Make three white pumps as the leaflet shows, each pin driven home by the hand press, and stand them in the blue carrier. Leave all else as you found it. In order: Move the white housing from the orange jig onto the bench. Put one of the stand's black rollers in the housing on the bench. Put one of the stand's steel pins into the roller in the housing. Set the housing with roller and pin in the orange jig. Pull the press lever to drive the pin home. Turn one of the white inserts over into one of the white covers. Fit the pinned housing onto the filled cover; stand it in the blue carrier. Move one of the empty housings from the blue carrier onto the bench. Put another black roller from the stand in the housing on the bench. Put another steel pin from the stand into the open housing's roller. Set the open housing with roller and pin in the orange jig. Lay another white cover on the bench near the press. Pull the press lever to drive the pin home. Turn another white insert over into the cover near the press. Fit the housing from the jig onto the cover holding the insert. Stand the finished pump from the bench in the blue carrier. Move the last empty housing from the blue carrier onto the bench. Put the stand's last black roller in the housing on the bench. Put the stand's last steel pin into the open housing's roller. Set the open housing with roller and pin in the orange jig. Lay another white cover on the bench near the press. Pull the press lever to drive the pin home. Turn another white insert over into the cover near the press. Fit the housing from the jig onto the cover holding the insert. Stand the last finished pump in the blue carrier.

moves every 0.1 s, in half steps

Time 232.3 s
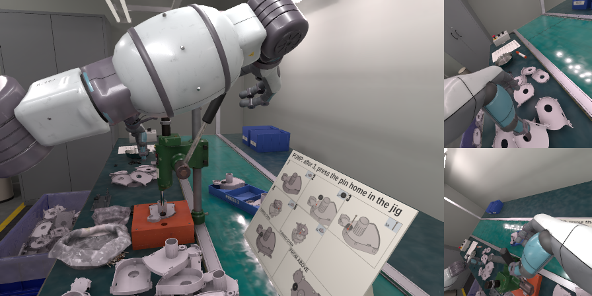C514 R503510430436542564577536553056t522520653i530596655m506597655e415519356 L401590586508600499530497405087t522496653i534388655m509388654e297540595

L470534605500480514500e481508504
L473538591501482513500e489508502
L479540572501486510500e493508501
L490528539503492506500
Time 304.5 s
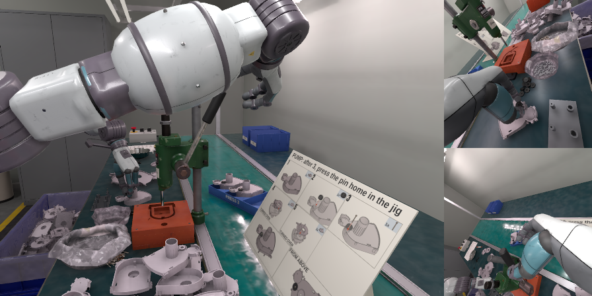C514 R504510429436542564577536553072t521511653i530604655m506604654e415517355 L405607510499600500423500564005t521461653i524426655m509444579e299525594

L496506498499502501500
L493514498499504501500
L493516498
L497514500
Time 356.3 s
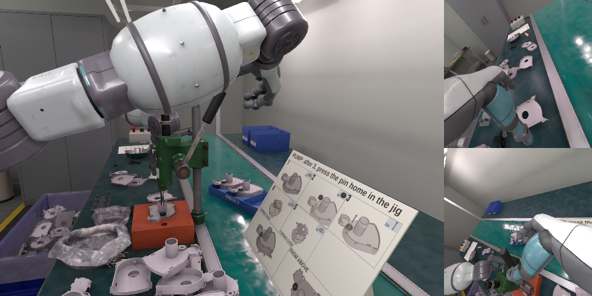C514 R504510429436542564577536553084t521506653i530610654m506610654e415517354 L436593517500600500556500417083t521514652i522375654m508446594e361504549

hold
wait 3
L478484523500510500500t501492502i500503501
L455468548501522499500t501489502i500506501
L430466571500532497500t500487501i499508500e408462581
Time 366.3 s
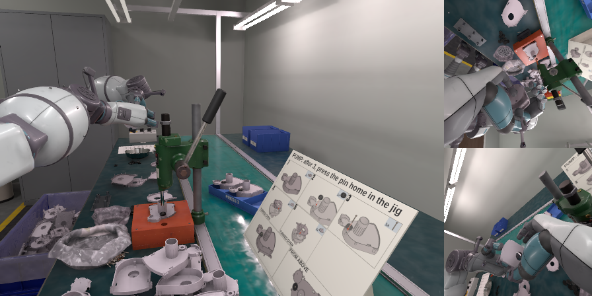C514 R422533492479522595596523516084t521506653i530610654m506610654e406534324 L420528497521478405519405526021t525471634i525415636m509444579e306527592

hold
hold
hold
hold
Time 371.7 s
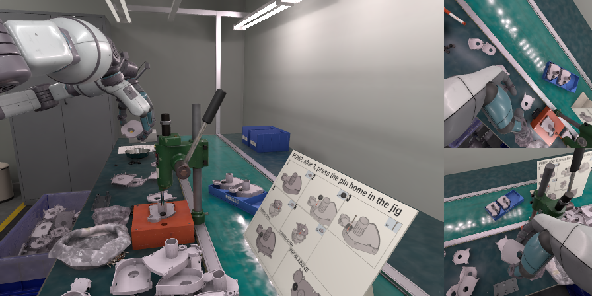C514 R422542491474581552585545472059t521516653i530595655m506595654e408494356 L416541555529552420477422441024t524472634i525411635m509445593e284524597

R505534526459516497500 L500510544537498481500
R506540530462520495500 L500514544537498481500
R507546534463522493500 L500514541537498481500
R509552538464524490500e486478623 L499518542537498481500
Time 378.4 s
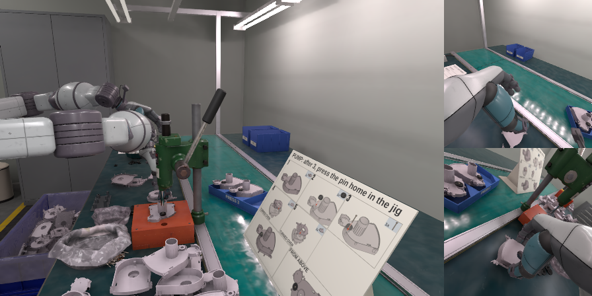C514 R437609514499600499555500417059t521516653i530595655m506595655e407535427 L417559583558578476462500407076t521490653i533394655m509393654e264532598

R500500500
Rt502513499i499491499
hold
Rt501507500i500496500m500498500 Lt500496500i500503500m500503500
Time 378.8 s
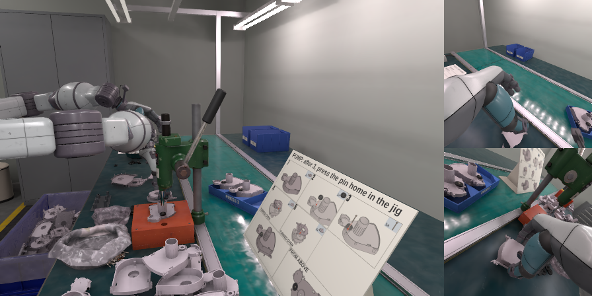C514 R437609514499600499555500417059t521516653i529595655m506595655e407535427 L417559583558578476462500407077t521491653i533394655m509393654e264532598

Rt499500500i501500500m500501500 Lt500493500i500507500m500507500
Rt499499500i501500500 Lt500490500i500510500m500510500
Ri500501500m500501500 Lt500496500i500505500m500505500
Rt500499500m500501500 Lt500497500i500505500m500505500
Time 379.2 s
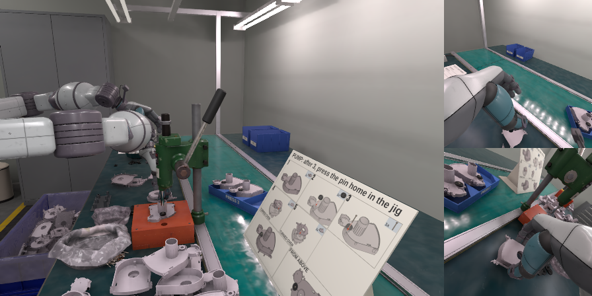C514 R437609514499600499555500417062t521514654i530597655m506596655e407535427 L417559583558578476462500407060t521482653i533403655m509402654e264532598

Ri500501500m500502500 Lt500497500m500504500
Rt500495500i500505500m500505500
Ri500507500m500507500 Lm500501500
Rt501498500 Lt501491499i500505499m500504499
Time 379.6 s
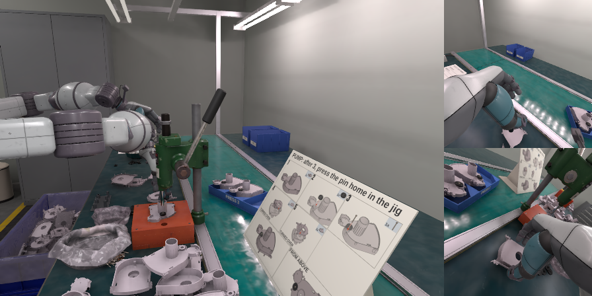C514 R437609514499600499555500417072t521510654i530603655m505603655e407535427 L417559583558578476462500407053t521479653i533406655m509406654e264532598

Rt501501500 Lt500499500i501501500m501500500
R500488500 Lm500499500
R500468500t500502500
R499442496500502500500 Lt500501500i500499500
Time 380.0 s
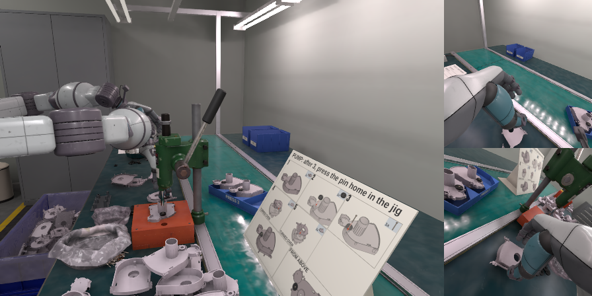C514 R437605514499600499555500417072t521511654i530604655m505604655e407534427 L417559583558578476462500407052t521478653i534407655m509406654e264532598

R495422489500504500500
R485412473503506500500e509438472
R472410458504508502500e511418456
R465412442504510502500e509398442
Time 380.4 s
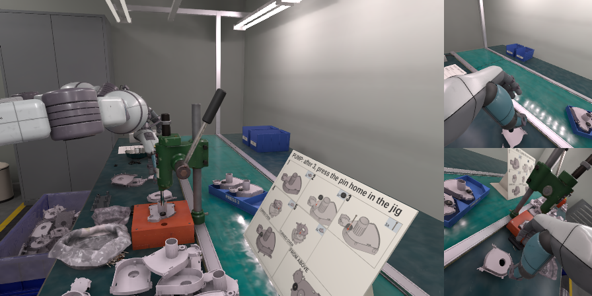C514 R433588508500600502551502414072t521512654i530604655m505604655e409522421 L417559583558578476462500407052t521478653i534406655m509405654e264532598

R464416430503512503500e500384439
R470420421501510501500e489366433 L505502482
R474428417501510504500e477358431 L510512449
R482430410501508504500e477378423 L515518414
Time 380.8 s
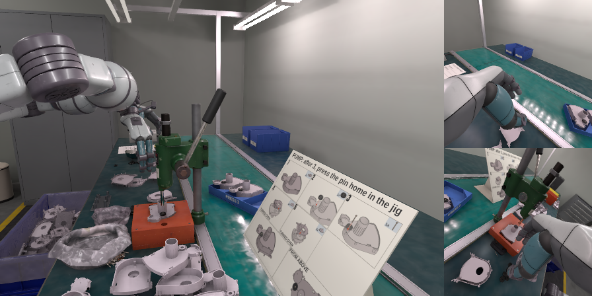C514 R427572493499600504545504411072t521512654i530604655m506604655e407497408 L418560577558578476462500407052t521478653i534406655m509405654e266532598

R489436403501508504500e486414412 L517522396
R495440401500506503500 L519522386
R502444400500506503500 L521522385e569488498
R506448398500506503500 L518524385e577488494
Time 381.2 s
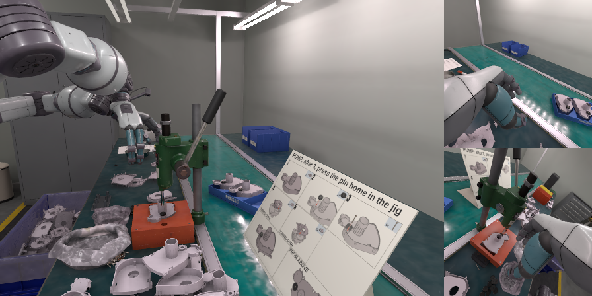C514 R426560474499600505541505409072t521512654i530604655m506604655e405484389 L422565554558578476463500407052t521478653i534406655m509405654e278531598

R510452397 L516520386e584490490
R515454396 L516522383e590494487
R523458396 L518522385e594490483
R531464396 L519522386e601494476
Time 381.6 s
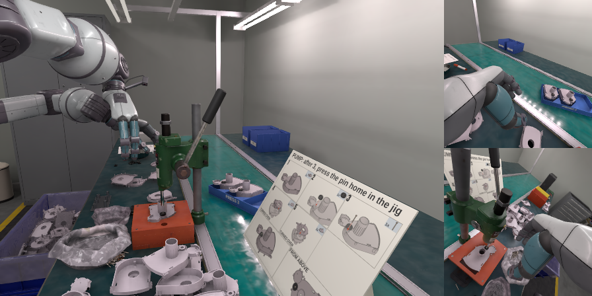C514 R429551453498600506540506409072t521512654i530604655m506604655e403479368 L425569531558578476463500407052t521478653i534406655m509405654e295529596

R537472396 L519522386e604494471
R546478400497498500500 L521524385e609500467
R554484403497494500500 L521522385e610498460
R564504410496490498500 L519530386e613506451
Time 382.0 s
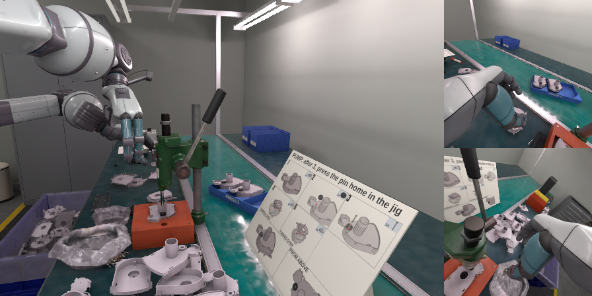C514 R438547433498600504543505410072t521512654i530604655m506604655e400480349 L428574509558578476463500407052t521478653i534406655m509405654e317529589

R576508423496486498500 L523522388e611502445
R577526439493484498500 L523532388500500500500e611508440
R572536457492482497500 L525534389e610510430
R550532477493484496500 L530536392e604514427
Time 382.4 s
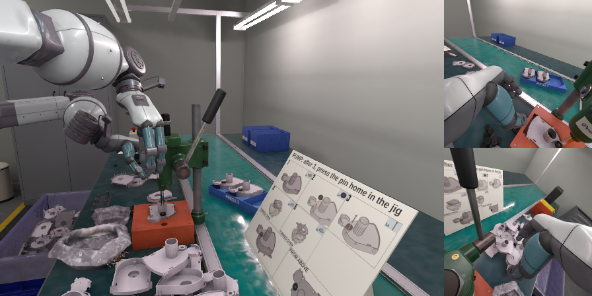C514 R453552421498600500553501415072t521512654i530604655m506604655e400485339 L433580486558578477463500407052t521478653i534406655m509405654e339530576

R524518491497490497500 L530538395e599520421
L530542406e586524425
L529540423e567524437
R500500503 L524532450e544520456
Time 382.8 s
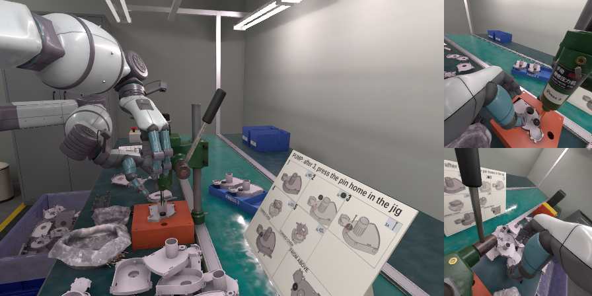C514 R454553420499600499555500417072t521512654i530604655m506604655e400485338 L440588469558578477463500407052t521478653i534406655m509405654e357534561

L513518476e520512478
Le504502496
hold
hold
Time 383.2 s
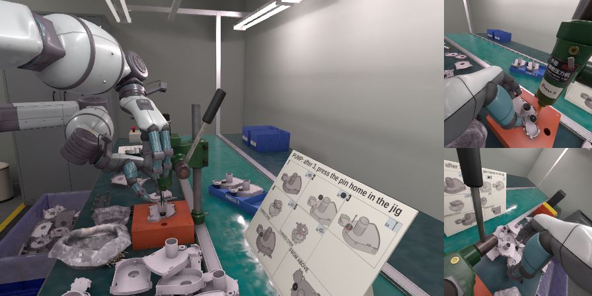C514 R454554421499600499555500417072t521512654i530604655m506604655e400486338 L440589467558578477463500407052t521478653i534406655m509405654e359536559

hold
hold
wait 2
L511514495500498500500t500497500i500503500m500503500
L520528489t500495500i500505500m500504500
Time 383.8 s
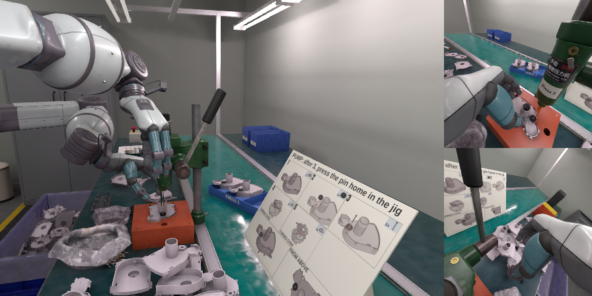C514 R454553421499600499555500417072t521512654i530604655m506604655e400486338 L441589467558578477463500407051t521478653i534407655m509406654e360536558

L526536487499498501500i500505500m500504500
L523532489t500498500i500501500m500501500e512516486
L520528492t500492499i499504499m500504499e510512488
L519522493t500499500i500501500m500502500e510508488
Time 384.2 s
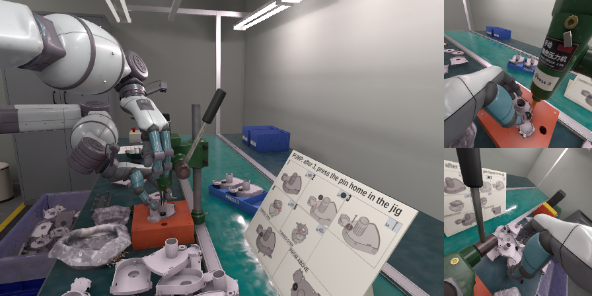C514 R455554421499600499555500417072t521512654i530604655m506604655e400485338 L446596465558578477464499407041t522472653i534411654m509410654e363540555

L511516498t500495500i500504500m500503500
Lt500503501i500499501m500500501
hold
Li500498500m500499501
Lt500501500m500499501
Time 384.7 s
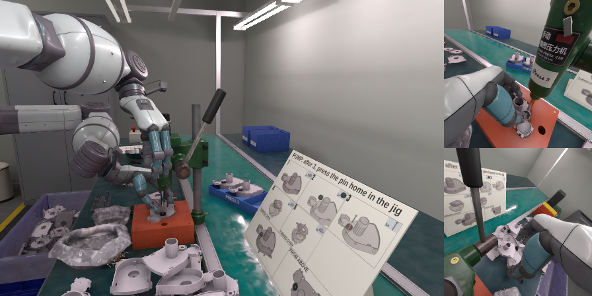C514 R454553421499600499555500417072t521512654i530604655m506604655e400486338 L447598464558578477464499407040t521473654i533412655m509412655e363541554

Lt500495500i500505500m500503500
Lt500492500i500509500m500507500
Lt500489500i500511500m500510500
Lt500495500i500506500m500510500
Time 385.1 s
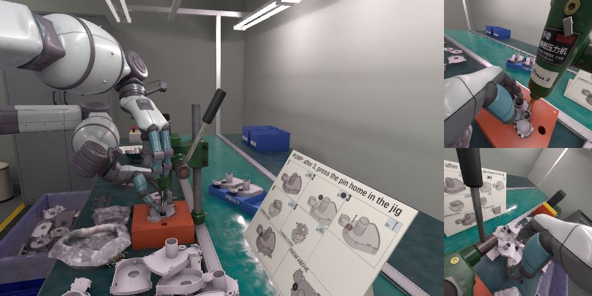C514 R454554421499600499555500417072t521512654i530604655m506604655e400486338 L447598464558578477464499407024t522465654i534422655m509420655e363541554

Lt500501500i500505500m500505500
Lt500495498i500503499m500502499
L501502499t501484496i499506498m500505497
Lt502476493i498509497m499508496
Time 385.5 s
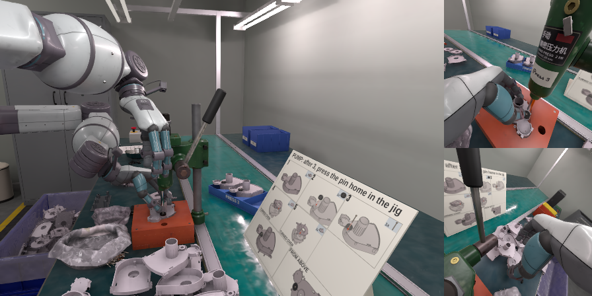C514 R454554421499600499555500417072t521512654i530604655m506604655e400486338 L447598464558578477464499407021t521464653i534424655m509422654e364541554

Lt502475493i498510497m499510496
Lt502483495i499507498m499508497
L500496500t502482495i499508498m500509497
L500486500t502479494i499510497m500510496
L500476500t502477492i498511496m500511495
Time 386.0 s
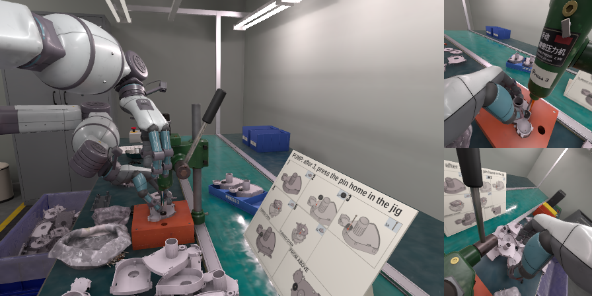C514 R454554421499600499555500417072t521512654i530604655m506604655e400486338 L447597464558578477464499407020t521463653i534424655m509421654e364541554

L500472500t502483495i499508497m499508496
L500478500t502484496i499507498m499508497
hold
L487498504e496492504
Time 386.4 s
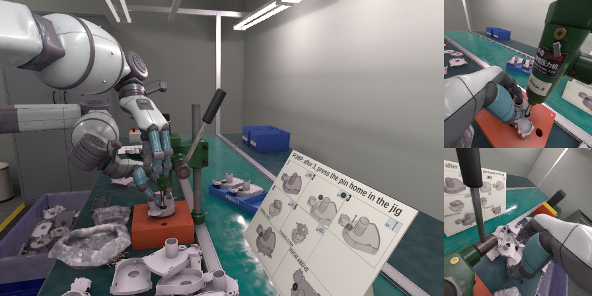C514 R454554421499600499555500417072t521512654i530604655m506604655e400486338 L447593464558578477464499407020t522463653i534423655m509421654e363539554

L463500513e484494518
L444496522e471494536
L435494531500504500500e459498547
L445484541500514500500t501483495i498508497e440488562
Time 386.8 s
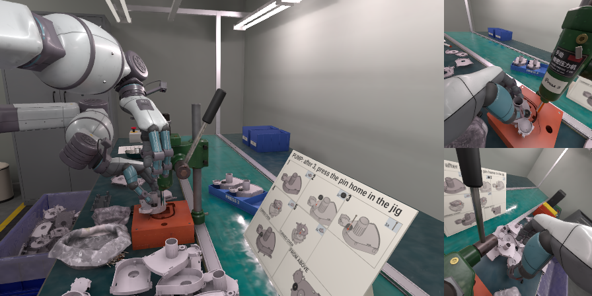C514 R454554421499600499555500417072t521512654i530604655m506604655e400485338 L438592468558578476463499407020t522462653i534423655m509421654e358538560

L461474558500528500500t501481494i498509497m500509496e408474586
L481466570500536500500t501479493i498510497m500511496e388470594
L492466573500540500500t502478493i498511497e377476594
L501468568500542500500e380482580
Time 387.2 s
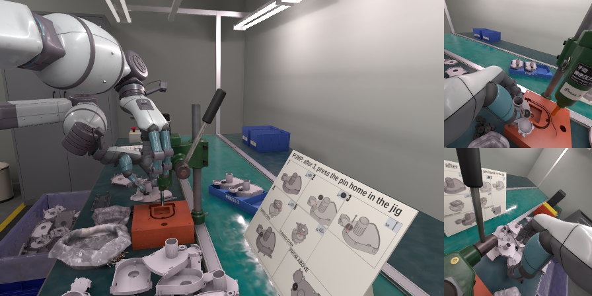C514 R454553421499600499555500417072t521512654i530604655m506604655e400485338 L432587479552578464444500417019t522462653i533423655m509421654e339533577

L506472565500542500500t501478493e386486566
L511476561500542500500e396488553
L512478560499542501500e407488544
L511482558499542501500e418488536
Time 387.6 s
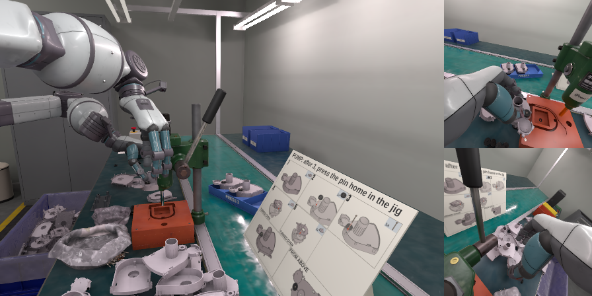C514 R454554421499600499555500417072t521512654i530604655m506604655e400485338 L433582491539578452423499437019t522462653i533423655m509421654e319530588

L514480556499542499500e431490526
L513484551499542499500e446488518
L514486550499542499500e457480513
L514492547499540499500
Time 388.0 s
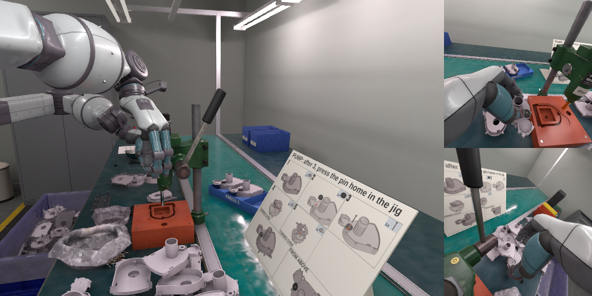C514 R454553421499600499555500417072t521512654i530604655m506604655e400486338 L435579499526578443409499458019t522462653i533423655m509421654e307527592

L514494544499538499500
L513500540500538500500
L514504539500538500500e506524500
L513510534500536500500e513546499
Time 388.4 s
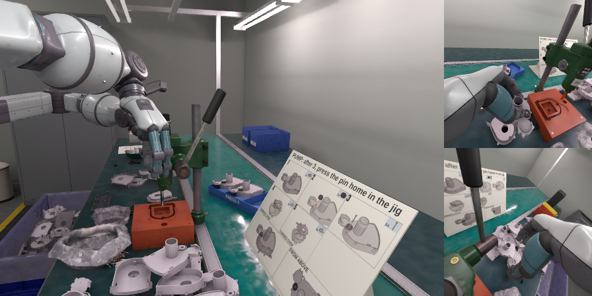C514 R454554421499600499555500417072t521512654i530604655m506604655e400485338 L437578508508578438401500487019t522462653i533423655m509421654e306527593

L509522530500534500500
L506522521499528499500
L502516511499516499500
hold
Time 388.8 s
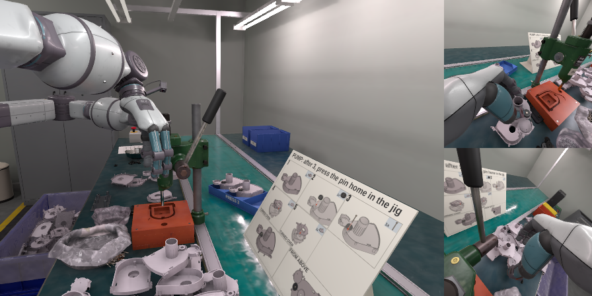C514 R455554421499600499555500417072t521512654i530604655m506604655e400485338 L438582513496577437400500506019t522462653i533423655m509421654e308536592

Lt501479493i499511496
Lt500486496i499508497m499508497
hold
Lt500485496
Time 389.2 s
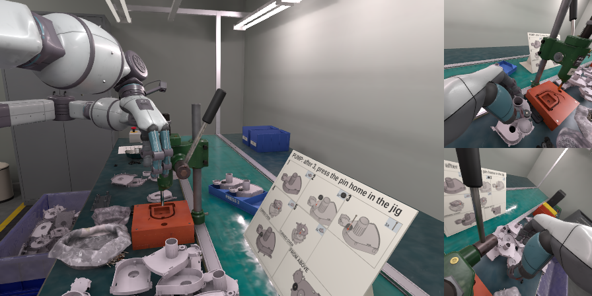C514 R454554421499600499555500417072t521512654i530604655m506604655e400485338 L437582513496578437400500506020t521463653i534424654m509421654e308536592

Li499507498
hold
L500500500
L491520503503502500500
L480544505507502499500
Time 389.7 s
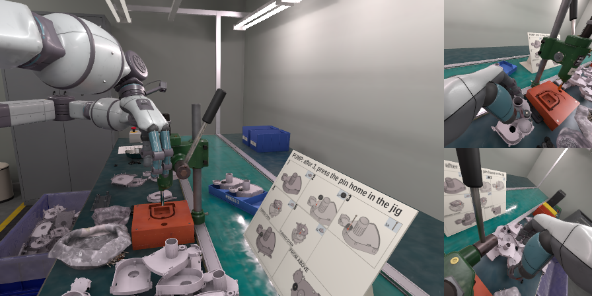C514 R454554421499600499555500417072t521512654i530604655m506604655e400485338 L437583513496578437400500506020t521463653i534424654m508421654e308536592

R500500500 L473562506510504499500
L474564508510504499500
L483558505e496510501
L493546501
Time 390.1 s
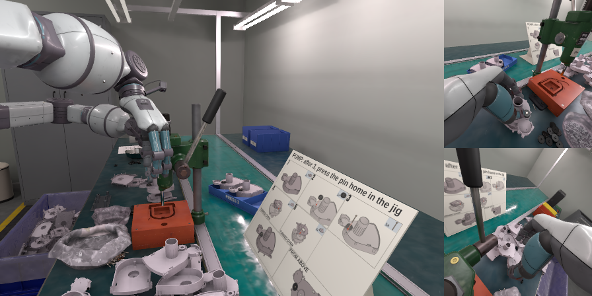C514 R454553421499600499555500417072t521512654i530604655m506604655e400485338 L432596514495582442400500509020t521463653i534424654m508421654e305539593

L499534499
L500528500
L500522500
L500520500
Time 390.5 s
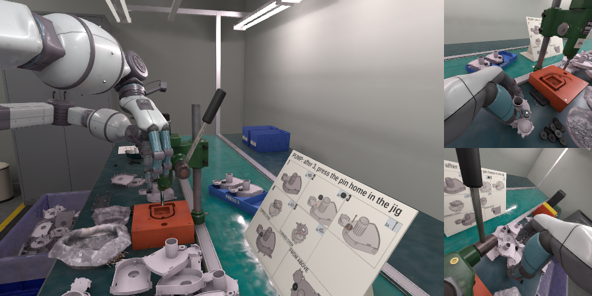C514 R454553421499600499555500417072t521512654i530604655m506604655e400485338 L432602514495581442400500509020t521463653i534424654m508421654e305541593

L500520500
L499526499t501483495i498508498m500509497
L499528499t501480494i498510497m500510496
L499528499t501477493
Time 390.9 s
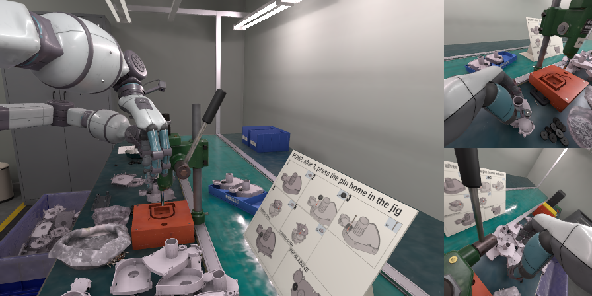C514 R454553421499600499555500417072t521512654i530604655m506604655e400485338 L432602514496581442400502509019t523463653i534424654m509422654e305542593

L499528499
hold
Lm499510497
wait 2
L500512497
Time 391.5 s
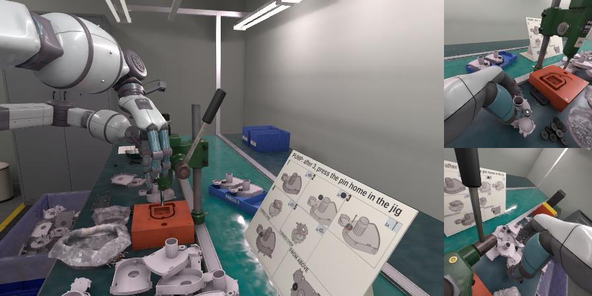C514 R454553420499600499555500417072t521512654i530604655m506604655e400485338 L432602514496581442400502509019t523462653i534424654m509422653e305542593

L500500497
L500498497
hold
hold
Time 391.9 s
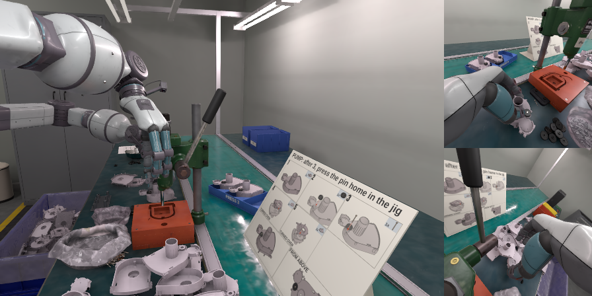C514 R454554421499600499555500417072t521512654i530604655m506604655e400485338 L432602514495582442400500509019t523462653i534424654m509422654e305542593

L500498500t501483495i499508497m500508497
L500498503t500494499i500503499m500503499
L500498503t500501500i500499500m500500499
L500498503m500499500
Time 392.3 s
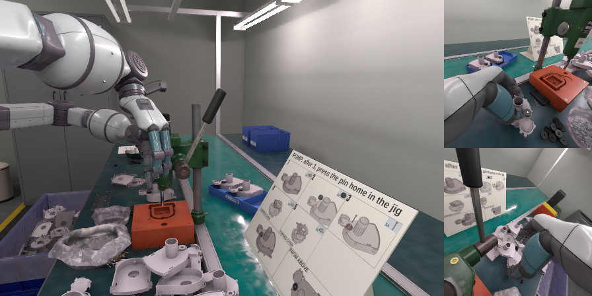C514 R454553421499600499555500417072t521512654i530604655m506604655e400485338 L432602514495582442400500509022t523464654i534423655m509421654e305542593

L500496503
L500496503500498500500t500500499i500499500m500499500e500492500
L500498500496490501500t500502500i500497500m500497500e496490501
L500500500490480501500t500507500i500491500m500493500
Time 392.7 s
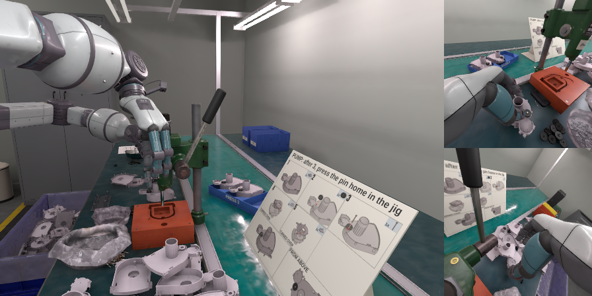C514 R454553421499600499555500417072t521512654i530604655m506604655e400485338 L432601515497580441400500504026t523466653i534420655m509418654e305540593

L499502501490472501500t499510500i500489500m500490500
L496502501492466500500t499510500i500489500m500489500
L494502497494462500500t499508500i500492500
L493500496497462500500t500504500e480500505
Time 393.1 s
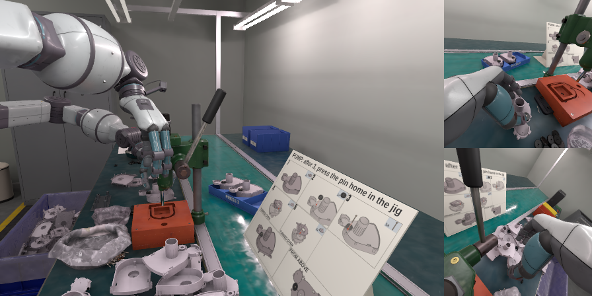C514 R454553421499600499555500417072t521512654i530604655m506604655e400485338 L432601514512577438402499481050t521477653i534407655m509406654e300538595

L494500497500462500500t500502500e480518505
L496500498500462500500
L497500500500466500500
L499502499500474500500
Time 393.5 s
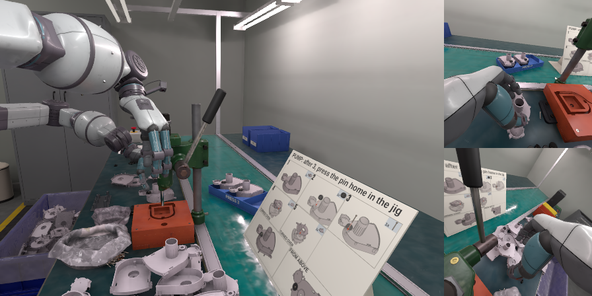C514 R454553421499600499555500417072t521512654i530604655m506604655e400485338 L432601514525577442408499460052t521478653i534406655m509406654e297542595

L499502499501486499500
hold
L500500500500498500500
hold
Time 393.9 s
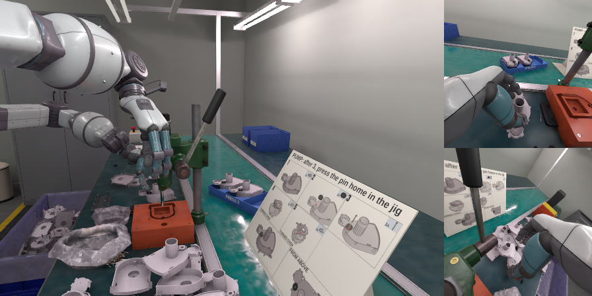C514 R454553421499600499555500417072t521512654i530604655m506604655e400485338 L432601514529577444411500454052t521479653i534406655m509406654e297543595

hold
hold
L500500497500492500500t500496500i500504500m500503500
L500498494499486501500i500502500m500501500
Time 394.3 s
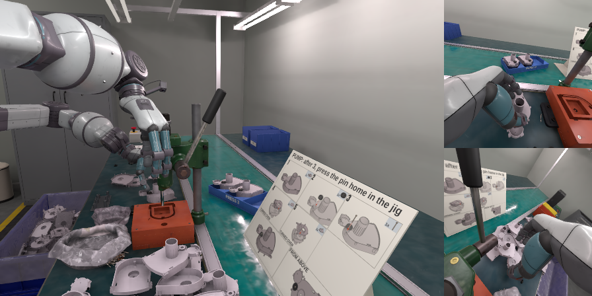C514 R454554421499600499555500417072t521512654i530604655m506604655e400485338 L432601514531577445413499451049t521477653i534408655m509407654e297544595

Lt500493500i499503500m500502500
L501498499500496500500t500494499i499503499m500503499
Lt500494499
Lt500503500i501500500m500501500
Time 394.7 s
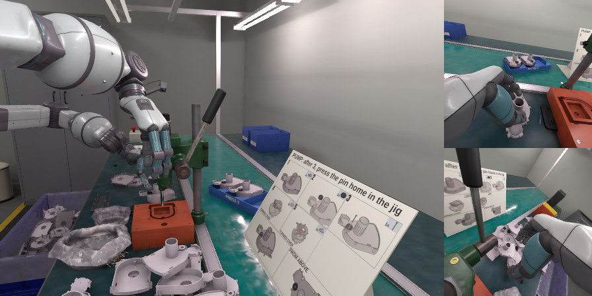C514 R454554421499600499555500417072t521512654i530604655m506604655e400485338 L432601514532577445415499448039t522470653i533411654m509410653e298544595

Li501499501m500500501
Lt500500501i500501501m500501501
Lt500494500i500505500m500505500
Lt500490500i500509500m500508500
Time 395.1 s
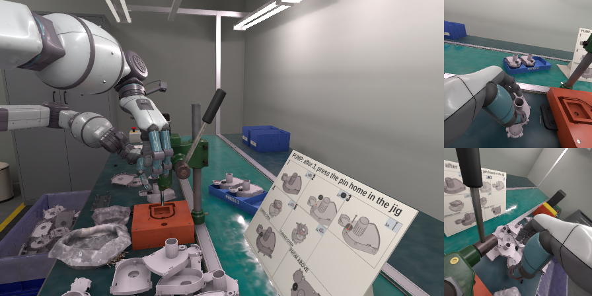C514 R454554421499600499555500417072t521512654i530604655m506604655e400485338 L432601514532577445415499448036t522469653i534413655m509413654e298545595

Lt500489500i500510500m500510500
Lt500491500i500511500m500511500
Lt500503500i500505500m500505500
Lt500497499i499502499m500501499
